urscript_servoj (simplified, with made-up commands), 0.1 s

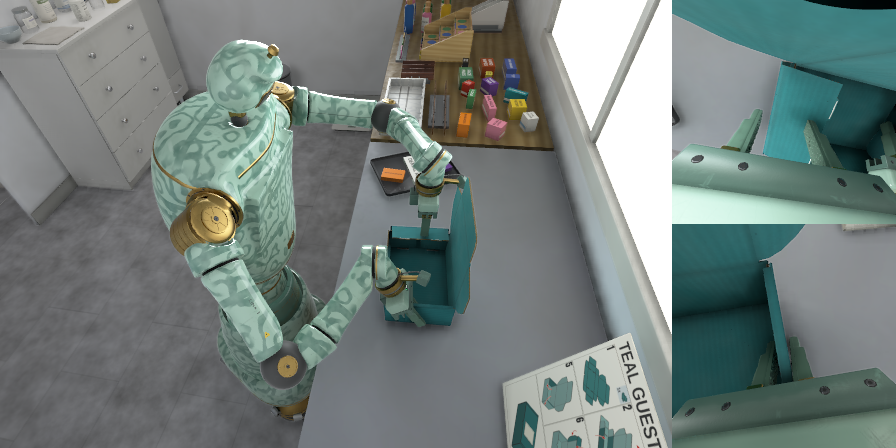R joints 53 37 -61 115 59 -110 89, 534 -175 25, 54 -7 -84, 9 -99 14, 17. L joints 87 19 -75 88 120 -124 114, 523 66 112, 0 1 -100, 7 -100 -1, 58. Torso joints 265. Base. Camera 510 -737 927, -20 67 -72, 98 21 -7
right: servoj([0.9302, 0.6391, -1.0575, 2.0050, 1.0369, -1.9190, 1.5597])
right: rq_move(216)
left: servoj([1.5221, 0.3276, -1.3145, 1.5381, 2.0996, -2.1704, 1.9960])
left: rq_move(121)
set_torso([0.265])
set_base([0.000, 0.000, 0.0000])

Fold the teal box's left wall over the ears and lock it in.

right: servoj([0.9233, 0.6367, -1.0683, 2.0055, 1.0007, -1.9122, 1.5619])
right: rq_move(221)
left: servoj([1.4612, 0.3201, -1.3101, 1.5579, 1.9806, -2.1187, 1.9683])
left: rq_move(95)
set_base([0.000, 0.000, -0.0004])
